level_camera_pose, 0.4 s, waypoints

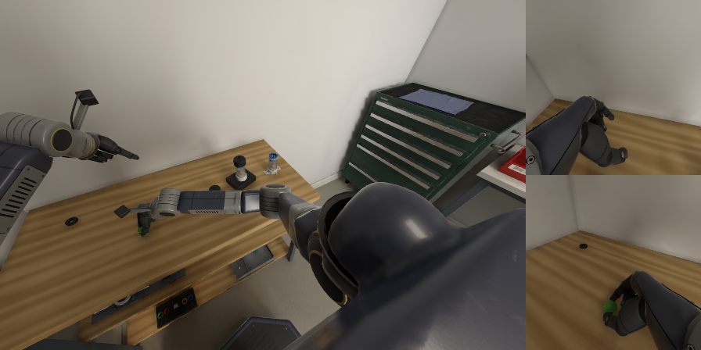R -428 571 314, -41 85 -33, -63 0 78, 11, tips 15 28 124, 15 64 125, 6 43 70, -10 40 62, -21 39 56. L -419 328 435, 31 82 48, 86 -3 -51, 37, tips 15 -11 125, 15 -82 125, 7 -43 74, -10 -40 66, -21 -39 59. Base. Head -41 44. Camera 604, 0 70 72, 100 0 0
R393643329459585467437500578011t500500500i500500500m500500500r500500500l500500500 L395582359531582548586497449037t500500500i500500500m500500500r500500500l500500500 B500500500 E500500

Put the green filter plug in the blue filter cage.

R393642329459585467437500578000t501513496i502487496m500500496r500500497l500500497 Lr500499499
